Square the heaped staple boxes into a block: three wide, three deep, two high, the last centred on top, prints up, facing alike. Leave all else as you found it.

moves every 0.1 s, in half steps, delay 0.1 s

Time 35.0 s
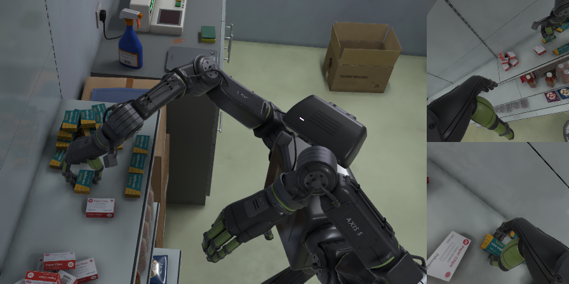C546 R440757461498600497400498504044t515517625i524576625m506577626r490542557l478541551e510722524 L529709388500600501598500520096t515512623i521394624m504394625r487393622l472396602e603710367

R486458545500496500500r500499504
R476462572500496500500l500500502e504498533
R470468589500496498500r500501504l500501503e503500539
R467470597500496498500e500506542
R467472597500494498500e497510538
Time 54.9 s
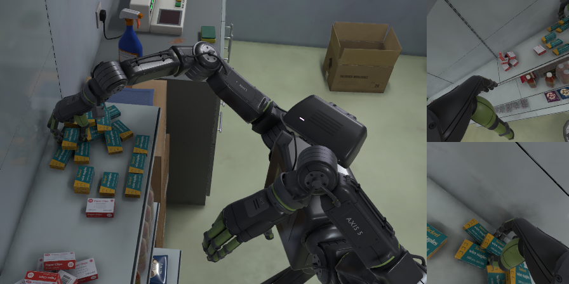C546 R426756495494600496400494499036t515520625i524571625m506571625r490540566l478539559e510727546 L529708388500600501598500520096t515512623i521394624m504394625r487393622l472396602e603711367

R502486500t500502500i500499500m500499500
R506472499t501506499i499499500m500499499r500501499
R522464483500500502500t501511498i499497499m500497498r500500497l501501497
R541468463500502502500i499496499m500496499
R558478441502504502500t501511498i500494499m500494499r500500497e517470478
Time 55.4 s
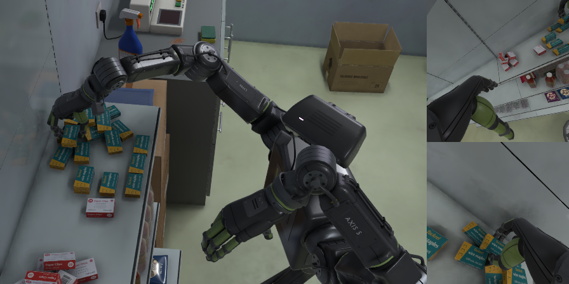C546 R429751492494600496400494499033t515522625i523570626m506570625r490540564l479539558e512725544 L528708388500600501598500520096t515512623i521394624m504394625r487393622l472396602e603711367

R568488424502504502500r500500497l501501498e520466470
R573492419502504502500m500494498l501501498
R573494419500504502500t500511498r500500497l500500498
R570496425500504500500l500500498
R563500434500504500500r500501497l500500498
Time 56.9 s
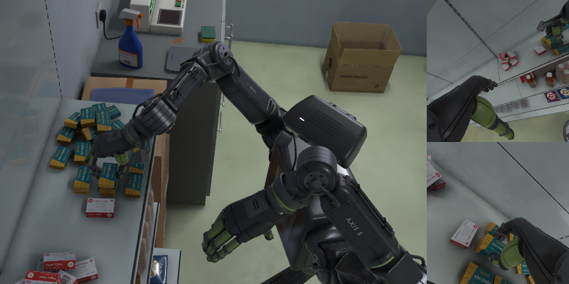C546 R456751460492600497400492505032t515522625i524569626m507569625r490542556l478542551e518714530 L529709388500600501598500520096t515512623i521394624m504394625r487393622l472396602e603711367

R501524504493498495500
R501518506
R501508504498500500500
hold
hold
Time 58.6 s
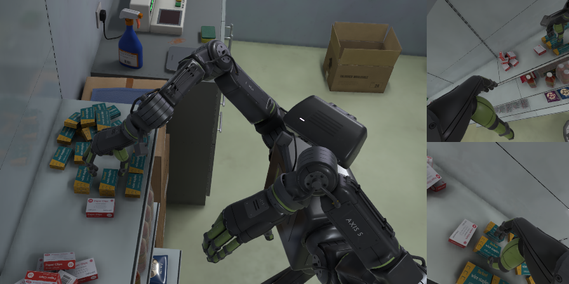C546 R454748465496600493400496502047t515515625i524578626m507578625r490541561l478540555e517716536 L529709388500600501598500520096t515512623i521394624m504394625r487393622l472396602e603711367

R463484594499490492500r500500502l500500504
R463488598499490492500r500500502l500500502
R461488596499490492500r500500502
R461488594499490492500r500500502
R463486594499490492500r500500502e494520527
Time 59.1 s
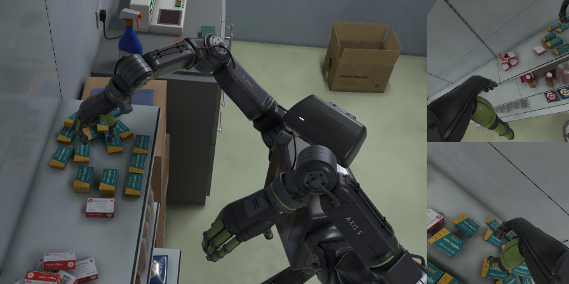C546 R444745490504600492400503493047t515515625i524578626m507578625r490541564l478539559e515723550 L529708388500600501598500520096t515512623i521394624m504394625r487393622l472396602e603711367

R463486594499488492500e496516518
R464490592501488492500e491516507
R466498586501490492500
R475510567499492494500
R487524541499494496500
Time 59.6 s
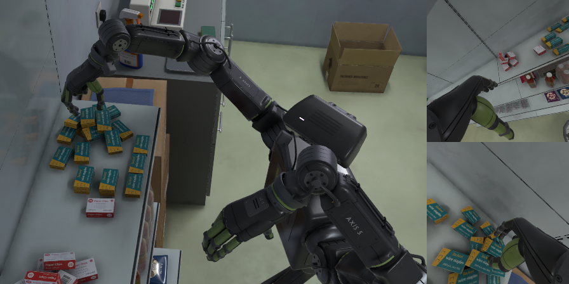C546 R434744514512599492402511483047t515515625i524578626m507578625r490541566l478539559e513728552 L529708388500600501598500520096t515512623i521394624m504394625r487393622l472396602e603711367

R495524520500496498500
hold
R504500501
hold
hold
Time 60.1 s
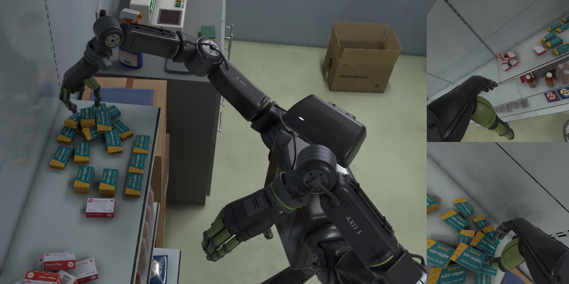C546 R433748518514599493403512481047t515515625i524578626m507578625r490541566l478539559e512730554 L529708388500600501598500520096t515512623i521394624m504394625r487393622l472396602e603711367

hold
R504516499t500506500i500494500m500495500
R506534499
R506528501500500498500i499494500m500495500
Rt500505500i500494500m500494500
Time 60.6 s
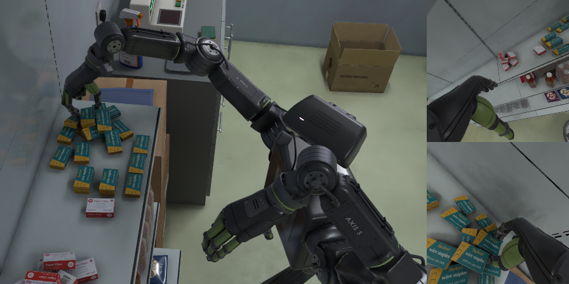C546 R434753518515599493403513481037t515520625i524572626m507573625r490541566l478539559e513732558 L529708388500600501598500520096t515512623i521394624m504394625r487393622l472396602e603711367

Rt500505500i500494500m500495500
Rt500500499i500499500m500494500
Rt501505499i499497499m500498499
R504496501t501510498i499496499m499497499r500500498l501501498
R502484500t501514498i499495499m499497498r500500497
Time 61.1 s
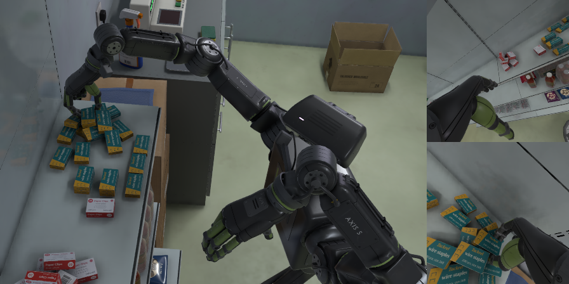C546 R434753518515599493403513481033t515521625i524569626m507570626r490541566l479539559e512732557 L529708388500600501598500520096t515512623i521394624m504394625r487393622l472396602e603711367

R502468502t501512498l501501497
R502450498502502502500i499493498m500495498r500500497
R505438493501506504500r500500497l500500498e505468462
R522442469501508506500l500500498
R544458443503508506500i500494499r500500497l500500498
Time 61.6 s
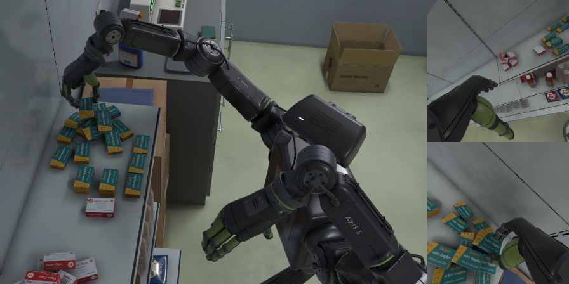C546 R435741515512599493402511484032t515522625i523569625m506570625r490541561l479540555e514726551 L529708388500600501598500520096t515512623i521394624m504394625r487393622l472396602e603711367

R558484429503508506500
R563504424501510504500t500511498r500501497l500501498
R563516424501510504500e520480503
R561516423503508506500e519476492
R563516422501508506500r500501498l500501498e514476484
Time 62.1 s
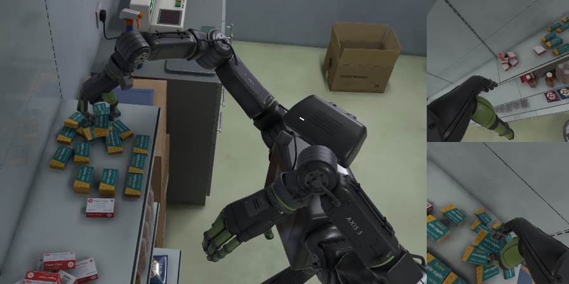C546 R450741494506600495400506493032t514522625i524569626m506570625r490541558l478541553e519720552 L529708388500600501598500520096t515512623i521394624m504394625r487393622l472396602e603711367

R563514422501510504500
R563514422501510504500
R563514424501508504500
R558516429501508504500e512474457
R551518438501508504500
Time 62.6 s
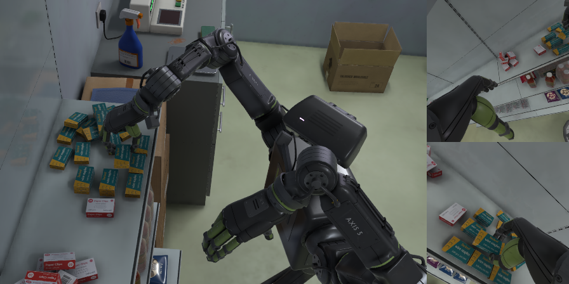C546 R466746473502600497400502501032t514522625i524569626m506570625r490542556l478542551e522714543 L529709388500600501598500520096t515512623i521394624m504394625r487393622l472396602e603711367

R538520455501506504500
R526522471
R512514487500502502500
R504504501
hold
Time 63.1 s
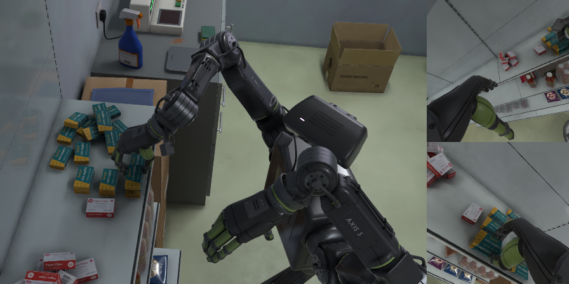C546 R471751465499600498400499505032t514522625i524569626m506570625r490542556l478542551e523712538 L529709388500600501598500520096t515512623i521394624m504394625r487393622l472396602e603710367

hold
hold
hold
R502512502494502501500
R504528503488504502500
R503526504490502501500
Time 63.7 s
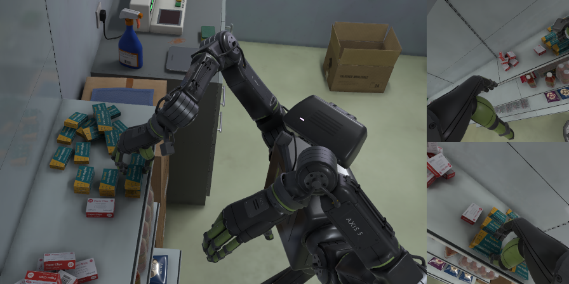C546 R471753465499600495400499506032t514522625i524569626m506570625r490542556l478542551e522713540 L529709388500600501598500520096t515512623i521394624m504394625r487393622l472396602e603711367

R501514504
hold
Rt502511498r500501499
hold
R502498502
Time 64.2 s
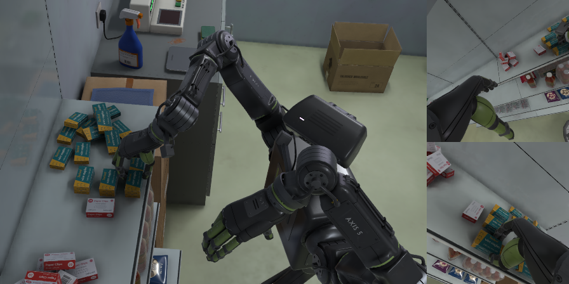C546 R471756465498600492400499506032t515522625i524569626m506570625r490542556l478542551e521713541 L529709388500600501598500520096t515512623i521394624m504394625r487393622l472396602e603711367

hold
hold
R501498504
R501498504
R501498504
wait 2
Rt500506499i499497499m500498499
R501496504t500499500i500499500m500499500
Rt500498500i500502500m500502500
R504492503t500496500i500504500m500504500
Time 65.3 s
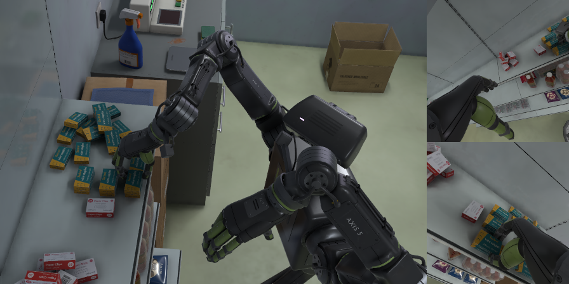C546 R471756465498600492400499506035t515520625i524570626m506570625r490543556l478542551e521713541 L529709388500600501598500520096t515512623i521394624m504394625r487393622l472396602e603711367

R504482503t500494500i500509500m500508500r500499502l500499501
R502470502t500495500i500507500r500498506l501497503e511490495
R489460511502498502500t500498500i500504500m500504500r500499504l500499504
R469458520502494500500r500497504l501499503
R443476533502492500500r500499505l500501504
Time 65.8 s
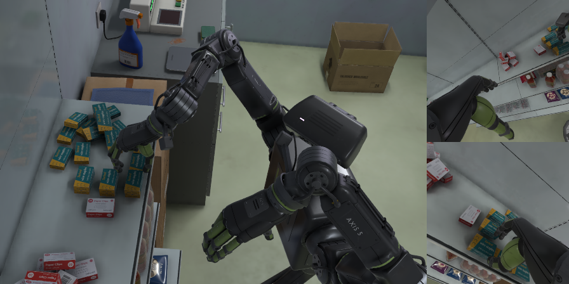C546 R468748467498600493400498504047t515515625i524578626m506578625r490541560l478540555e522712541 L529709388500600501598500520096t515512623i521394624m504394625r487393622l472396602e603711367

R422496544504492501500l501499504
R413508551504492501500l501499504
R413510551504492501500r500500502e475528507
R419512548504490501500r500500501l500500501e477526503
R430514543504492501500e478526501
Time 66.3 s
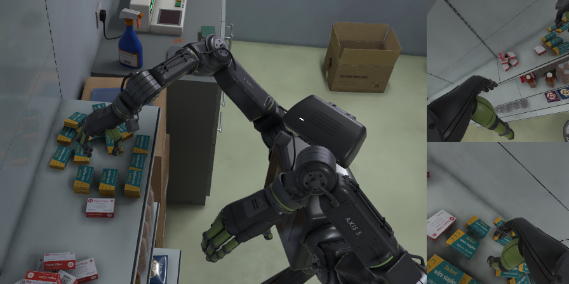C546 R445749479499600496400499496047t515516625i524578626m506578625r490540566l479539559e515720543 L528709388500600501598500520096t515512623i521394624m504394625r487393622l472396602e603711367

R447518531502494500500
R465520520502496502500
R484512512
hold
R504498501
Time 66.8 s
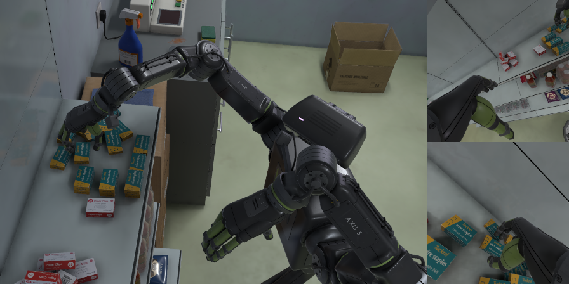C546 R437754485499600498400499493047t515516625i524578626m506578625r490540566l479539559e512724543 L529709388500600501598500520096t515512623i521394624m504394625r487393622l472396602e603711367

hold
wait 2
R502498500
hold
R504498501
hold
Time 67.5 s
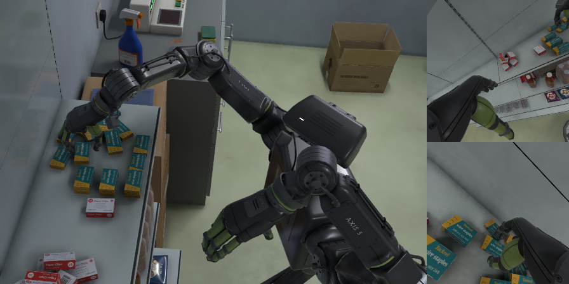C546 R437754484498600498400498493047t515516625i524578626m506578625r490540566l479539559e512724543 L529709388500600501598500520096t515512623i521394624m504394625r487393622l472396602e603711367

hold
hold
R502510502498498500500
R502520502
R502518502
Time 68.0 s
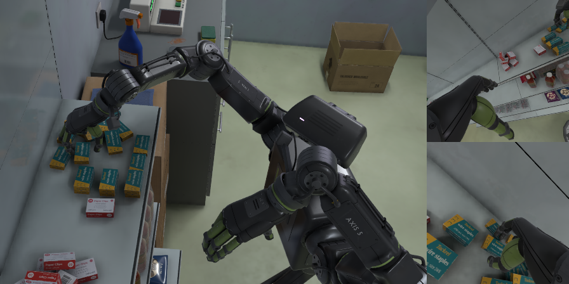C546 R437756484499600497400498492047t515516625i524578626m506578625r490540566l479539559e512725544 L529709388500600501598500520096t515512623i521394624m504394625r487393622l472396602e603711367

R504508503
R510502503
R518500504
R522500503i500499500
R522498503
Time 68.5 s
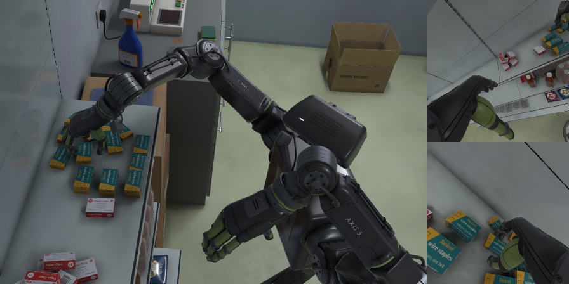C546 R440757484498600497400498492047t515516625i524578626m506578625r490540566l479539559e513725547 L529709388500600501598500520096t515512623i521394624m504394625r487393622l472396602e603711367

R522498505
R520500505m500499501
R514500504
R506496501
R500488502e503492492
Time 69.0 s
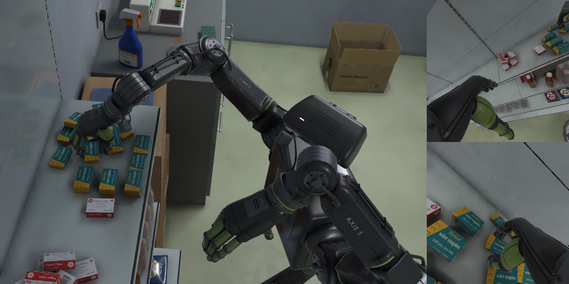C546 R443757484498600497400498492047t515516625i524577626m506578626r490540566l479539559e514724549 L529708388500600501598500520096t515512623i521394624m504394625r487393622l472396602e603711367

R500480502
R500482500
hold
R502498502
hold
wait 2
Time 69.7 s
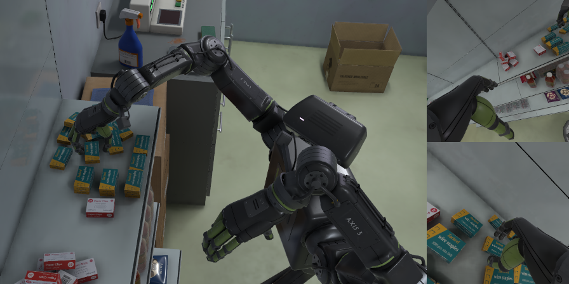C546 R443754484499600497400498492046t515516625i524577626m506577626r490540566l479539559e514723547 L529709388500600501598500520096t515512623i521394624m504394625r487393622l472396602e603711367

R495496507
R490494513502500498500
R492496511
hold
R502498502
hold
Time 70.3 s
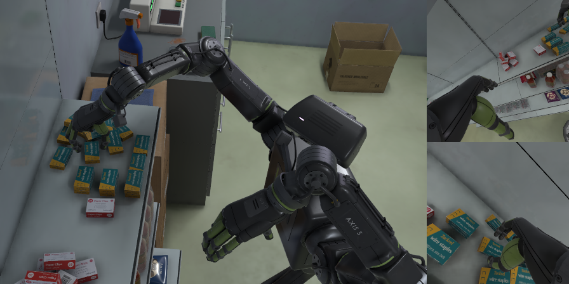C546 R441754486500600498400499492046t515516625i524577626m506577626r490540566l479539559e514723547 L529709388500600501598500520096t515512623i521394624m504394625r487393622l472396602e603711367

R504500503t500505500i500494500m500494500
R504516503498490500500
R501532504498482500500t500505500i500494500m500494500
R499526506500486500500t500505500i500494500m500493500
R501510504t500505500i500494500m500493500
Rt500501499i500498499m500498499
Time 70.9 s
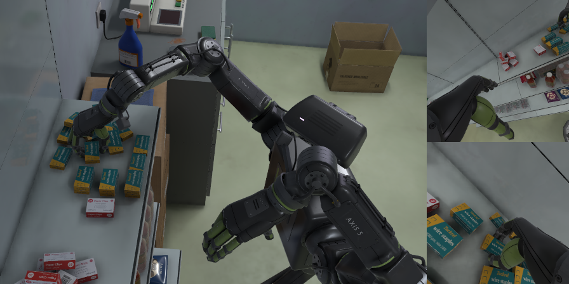C546 R441759487500600498401499483034t515520625i524570626m507570626r490540566l479539559e513726550 L529708388500600501598500520096t515512623i521394624m504394625r487393622l472396602e603711367

Rt500506499i499497499m500497498
Rt500511498i499496499m500496498r500500497l500500498
R502498502t501512498i499495499m500495498l501500497
R502486502t501512498m499494498r500500497
R502474500i499494499r500500497l501501497
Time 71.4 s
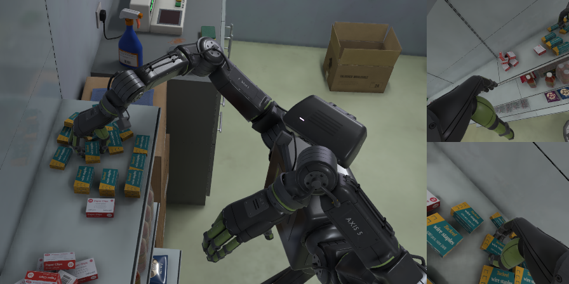C546 R441759487500600498401499483033t515521625i524569626m507569626r490540563l479539557e513726550 L529709388500600501598500520096t515512623i521394624m504394625r487393622l472396602e603711367

R501470490498512502500r500500497
R503476480498524502500r500500497l500500498e505476462
R503486476500530500500r500500497l500500498
R503494476502528500500
R502498486500518500500r500501498l500501498
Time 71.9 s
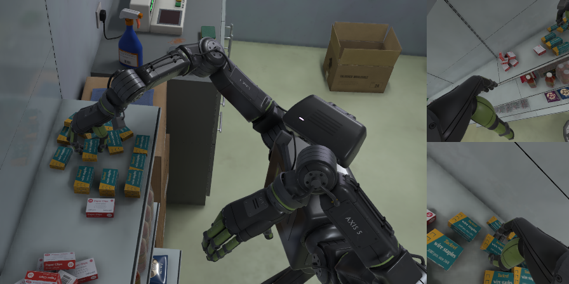C546 R441754482499600497400499500032t515521625i523569626m506569625r491540559l479540554e513722541 L529708388500600501598500520096t515512623i521394624m504394625r487393622l472396602e603711367

R501498496500506500500
R501498504
Rr499501499l500501499
hold
hold
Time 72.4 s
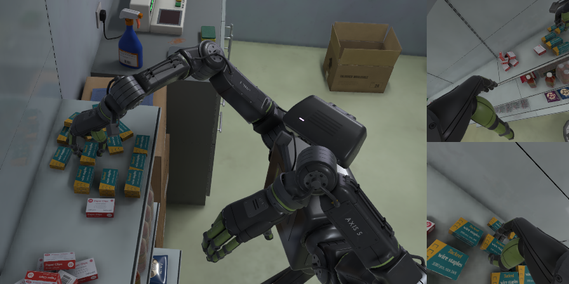C546 R441754481500600498400500505032t515521625i523569626m506569625r490541557l479541552e513721540 L529709388500600501598500520096t515512623i521394624m504394625r487393622l472396602e603711367

R503512496496498501500t500511498r500501499
R501526490494498501500
R501524492
R501514496498498500500
hold
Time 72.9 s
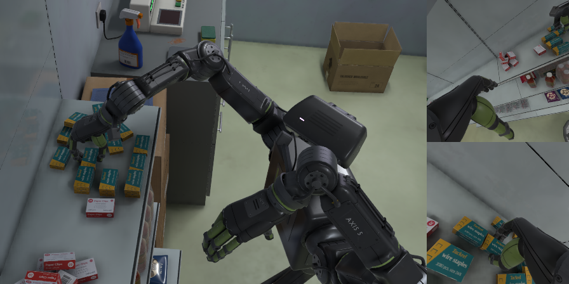C546 R440758479499600495400499504032t515521625i523569626m506569625r490542556l478541551e512723541 L529709388500600501598500520096t515512623i521394624m504394625r487393622l472396602e603711367

hold
hold
hold
Rt501508499i500496499m500496499r500501499
R502496502t500503500i500499500m500499500r500501500
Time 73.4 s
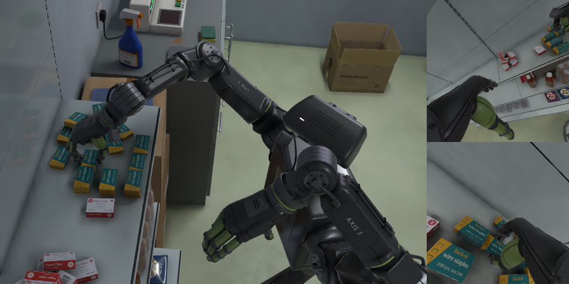C546 R440759479499600495400499503032t515521625i523569626m506569625r490542556l478541551e512723541 L529709388500600501598500520096t515512623i521394624m504394625r487393622l472396602e603711367

Rt500499500i500501500m500501500r500499500
R504494501t500497500i500503500m500503500r500499500
R504482501t500495500i500505500m500505500
R506468503t500493500i500509500m500508500r500500503l500499501
R514464514508490501500t500497500i500506500r500499504l500498505
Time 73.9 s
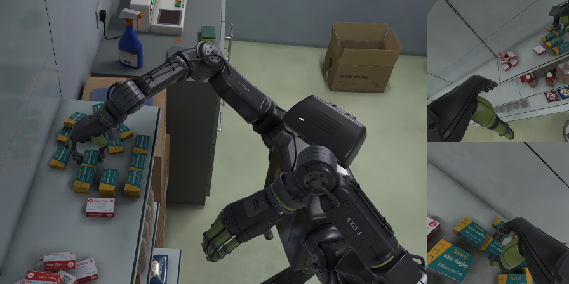C546 R441755479499600495400499503043t514516625i523574626m506574626r490541557l478541551e512722541 L529709388500600501598500520096t515512623i521394624m504394625r487393622l472396602e603711367

R527468526516480502500t501500500m500503500r500499507l500499504e518484515
R536476533520476503500l500499503e523484527
R541486538520474503500r500500504l500500502e521490537
R541492542520474503500
R539496541520476503500r500500502l501500502
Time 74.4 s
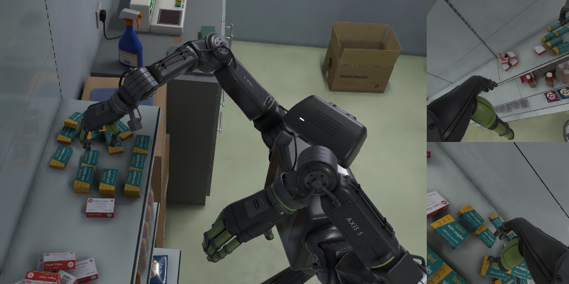C546 R450750487496599511402498481047t515516625i523578626m506578626r490540564l478540557e518719549 L529708388500600501598500520096t515512623i521394624m504394625r487393622l472396602e603711367

R534504535518478502500r500500502
R525512525514480500500l500500502
R514510514508488499500l500500502
hold
hold
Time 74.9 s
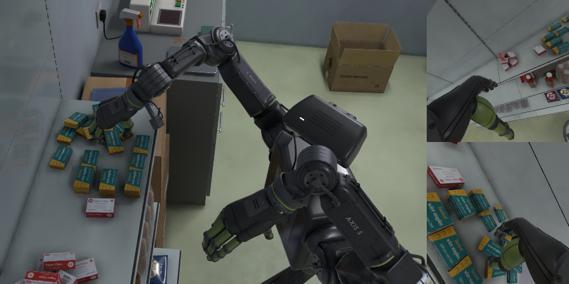C546 R455752493492597521405500468047t515516625i523578626m506577626r490540566l478539559e520720555 L529708388500600501598500520096t515512623i521394624m504394625r487393622l472396602e603711367

hold
R503518504t500506500i500494500m500494500
R503534510
R501528510i500494500m500494500
Rt500505500i500493500m500494500
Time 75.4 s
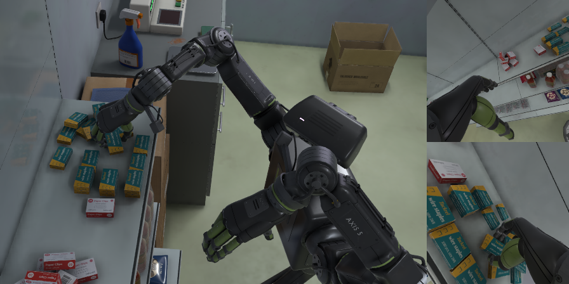C546 R455757494493597521405500468036t515521625i523572626m506572626r490540566l478539560e520722557 L529709388500600501598500520096t515512623i521394624m504394625r487393622l472396602e603711367

R502500502t500505500i500494500m500494500
Rt500502499i500498499m500498499
Rt500507498i500497499m500497498r500500499l500500499
R502498502t501512497i499496498m500496497r500500497l501500497
R502484500
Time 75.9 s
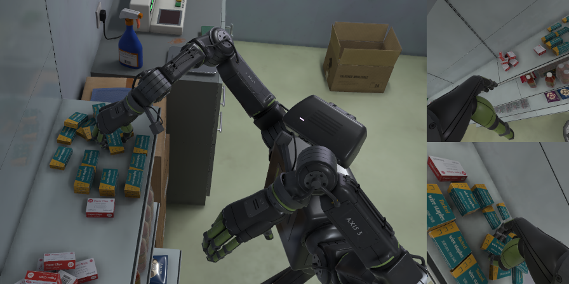C546 R455757494493597521405500468033t515522624i524569626m506570625r490540565l479540559e520723557 L529709388500600501598500520096t515512623i521394624m504394625r487393622l472396602e603711367

R504472497500502500500i499495499m500495499r500500497
R506470489494510499500i500494499r500500497l501500498e506482483
R505478478486520498500l500500498
R504486472484526500500r500500497l500500498
R506494467482526500500r500500497l500500498
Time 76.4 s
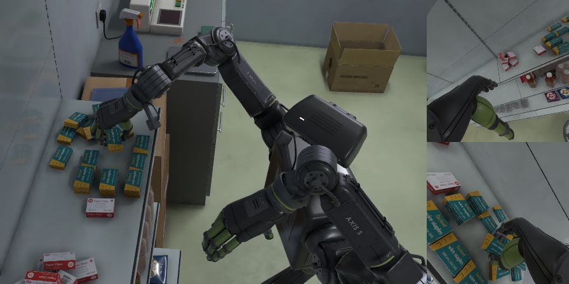C546 R455752490496599514402499480032t515522624i524569625m506570626r491540561l479540555e520719553 L529708388500600501598500520096t515512623i521394624m504394625r487393622l472396602e603710367

R506498467482524498500
R506500469482524498500r500501497l500501498
R506506473484524498500
R505510478486522498500
R503508490490514499500r499501499l500501499
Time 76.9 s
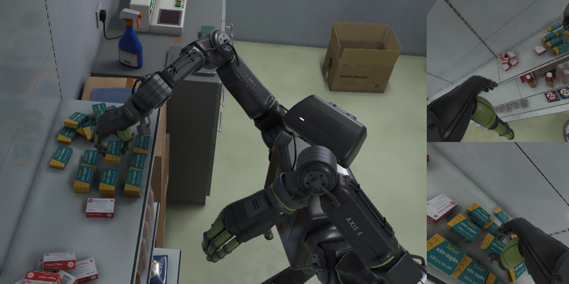C546 R456754481499600499400499503032t515522624i524569625m506570626r491541557l479541552e519718547 L529709388500600501598500520096t515512623i521394624m504394625r487393622l472396602e603711367

R502502498
hold
Rr500501499l500501499
hold
hold
R503512496502500502500
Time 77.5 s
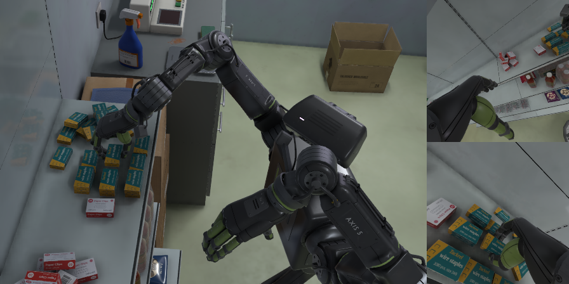C546 R456754480500600497400500505032t515522624i524569625m506570626r490542556l478542551e518718547 L529708388500600501598500520096t515512623i521394624m504394625r487393622l472396602e603711367

R503526490503500504500e499498492
R503526490
R503514494
hold
R502500502
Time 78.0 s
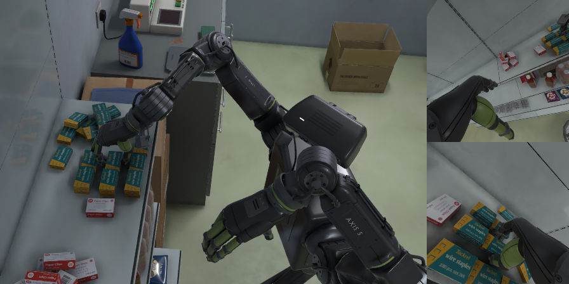C546 R456759478498600499400498505032t515522624i524569625m506570626r490542556l478542551e518718546 L529709388500600501598500520096t515512623i521394624m504394625r487393622l472396602e603711367

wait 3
R502496502t501508499i499496499m500496499
Rt500503500i500499500m500499500
R502496502t500499500i500501500m500501500
R504492503t500497500i500503500m500503500
R504482503t500495500i500505500m500505500
R503468504t500494500i500507500m500507500r500500503l501498502
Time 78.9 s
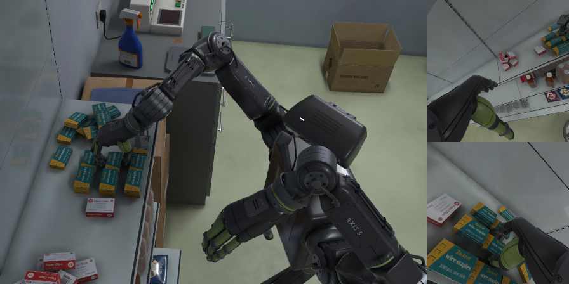C546 R456758478498600499400498505037t515520624i524572625m506572626r490542556l478542551e518718546 L529709388500600501598500520096t515512623i521394624m504394625r487393622l472396602e603711367

R497462524506490503500t500497500r500499504l500499503
R490460547513480508500i500503500r500498507l500499504
R482466572517474508500r500500504l500499503e516506546
R479472586519470509500r500500504l501497504e517512557
R476478592519470511500m500499500r500500502l501498503e516520561
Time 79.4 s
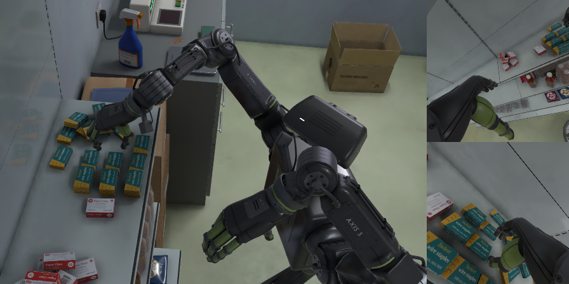C546 R453749489492599508401493489047t515516624i524578625m506578626r490541562l478540555e522719554 L529709388500600501598500520096t515512623i521394624m504394625r487393622l472396602e603711367

R479484586517472510500r500500502l501499504e514524558
R483496568515476508500r500500502l500500502
R488504545511482506500
R495506522506490503500r500499501
R499502506r500499501
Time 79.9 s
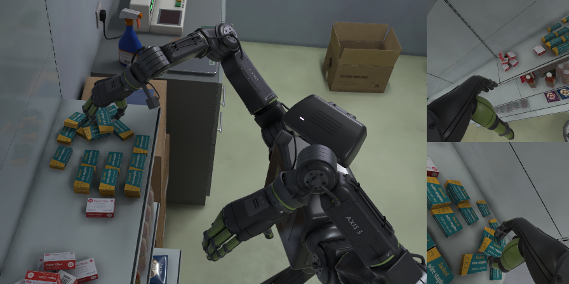C546 R448748508482597519406489467047t515516624i524578625m506577626r490541565l479538559e524724565 L529708389500600501598500520096t515512623i521394624m504394625r487393622l472396602e603711367

Rl500501500
hold
hold
hold
R499516504t500505500i500495500m500494500
